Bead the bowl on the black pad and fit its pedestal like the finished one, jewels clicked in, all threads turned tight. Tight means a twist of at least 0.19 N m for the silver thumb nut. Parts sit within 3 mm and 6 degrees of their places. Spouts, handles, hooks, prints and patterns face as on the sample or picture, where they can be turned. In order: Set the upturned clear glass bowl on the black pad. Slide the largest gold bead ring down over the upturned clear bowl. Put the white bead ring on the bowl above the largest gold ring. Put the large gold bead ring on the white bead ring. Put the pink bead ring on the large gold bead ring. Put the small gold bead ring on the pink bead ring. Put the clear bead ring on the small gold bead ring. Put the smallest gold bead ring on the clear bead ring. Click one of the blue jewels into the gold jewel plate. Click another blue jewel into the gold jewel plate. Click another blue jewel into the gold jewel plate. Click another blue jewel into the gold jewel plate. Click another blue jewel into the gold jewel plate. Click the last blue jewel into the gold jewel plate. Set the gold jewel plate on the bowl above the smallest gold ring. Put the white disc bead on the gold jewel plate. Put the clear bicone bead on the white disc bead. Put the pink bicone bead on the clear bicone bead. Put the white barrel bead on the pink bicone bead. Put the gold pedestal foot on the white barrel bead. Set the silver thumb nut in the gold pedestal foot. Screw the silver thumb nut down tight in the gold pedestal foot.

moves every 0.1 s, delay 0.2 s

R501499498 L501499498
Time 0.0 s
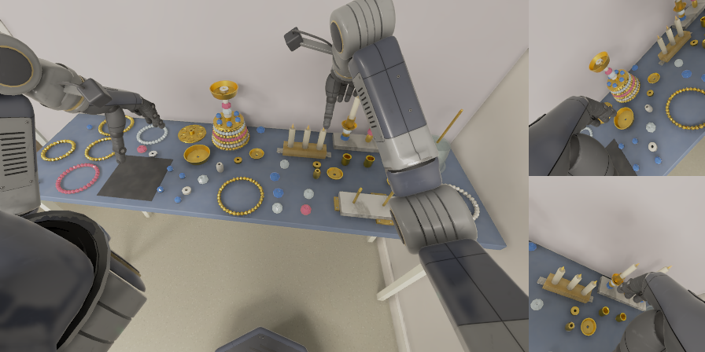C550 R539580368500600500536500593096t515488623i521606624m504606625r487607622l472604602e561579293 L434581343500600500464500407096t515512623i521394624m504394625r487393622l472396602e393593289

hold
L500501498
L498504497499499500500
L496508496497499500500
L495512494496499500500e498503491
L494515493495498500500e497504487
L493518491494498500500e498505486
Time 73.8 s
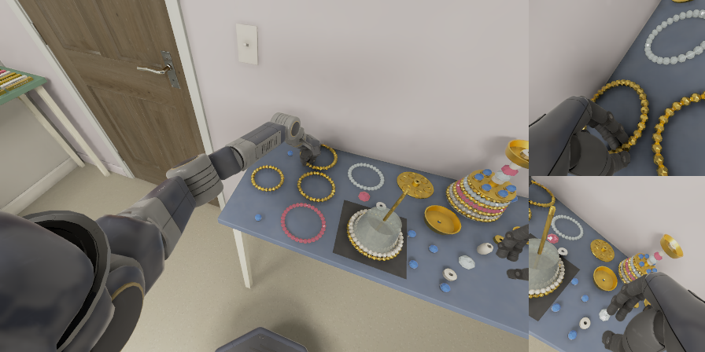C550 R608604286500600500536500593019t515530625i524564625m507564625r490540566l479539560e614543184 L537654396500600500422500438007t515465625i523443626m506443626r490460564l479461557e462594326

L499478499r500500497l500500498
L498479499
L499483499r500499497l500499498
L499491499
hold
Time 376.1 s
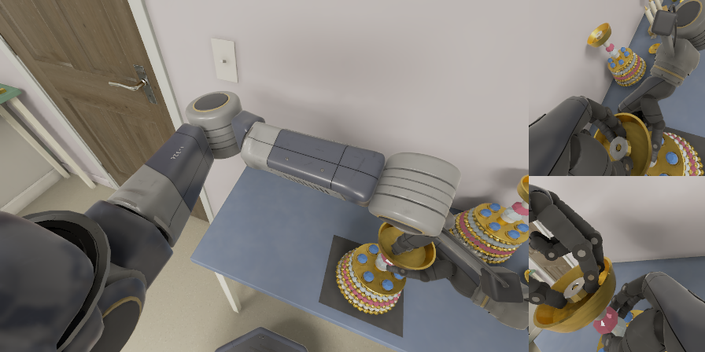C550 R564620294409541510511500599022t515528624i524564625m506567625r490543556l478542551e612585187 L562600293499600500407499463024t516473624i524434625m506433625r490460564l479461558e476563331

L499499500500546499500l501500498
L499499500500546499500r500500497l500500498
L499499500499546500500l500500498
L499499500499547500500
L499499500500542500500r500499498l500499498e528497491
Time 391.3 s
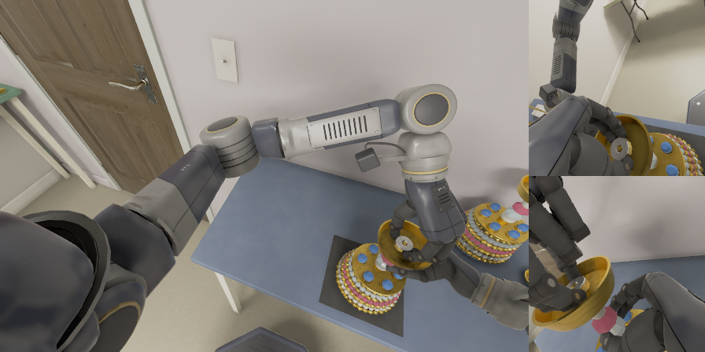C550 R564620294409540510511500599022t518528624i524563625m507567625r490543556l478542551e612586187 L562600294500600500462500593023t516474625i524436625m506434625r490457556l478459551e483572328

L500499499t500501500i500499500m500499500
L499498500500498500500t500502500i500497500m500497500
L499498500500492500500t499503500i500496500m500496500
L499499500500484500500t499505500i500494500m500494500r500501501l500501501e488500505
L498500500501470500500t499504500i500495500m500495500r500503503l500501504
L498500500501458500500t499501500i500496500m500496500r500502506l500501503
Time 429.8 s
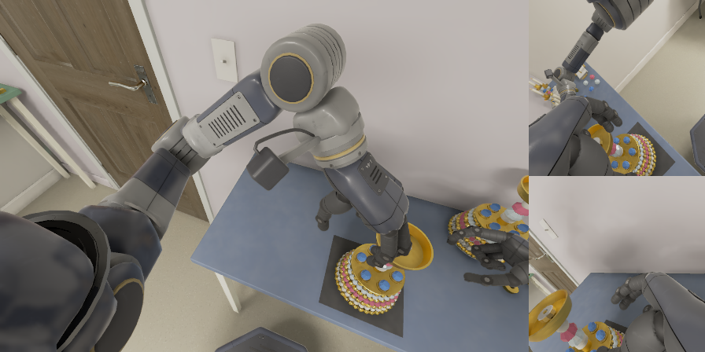C550 R593610291409541510511500599057t515511624i524583625m507583625r490540566l479539560e612583187 L528578286500600500420500560062t515492625i524415625m507415625r490460566l478461559e459577333

done
